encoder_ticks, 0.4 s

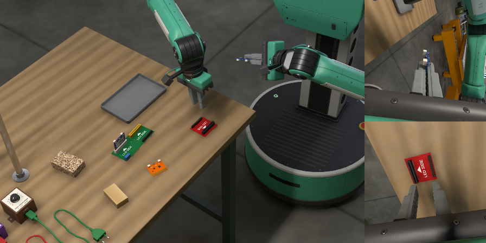R joints 100 36 -96 87 -78 84 -115, 657 -171 99, 0 12 -99, -25 -96 -12, 24. L joints 74 28 -58 101 -62 61 -154, 536 -58 229, -20 -89 -41, -50 -27 82, 1. Torso joints 494. Camera 1812 535 1427, -58 -39 -72, -50 86 -6
3180,2458,954,3040,1157,3006,739,24,2885,2371,1386,3194,1339,2747,298,1,494

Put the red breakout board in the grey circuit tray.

3149,2422,912,3017,1092,3007,681,24,2892,2391,1376,3245,1244,2696,281,0,495
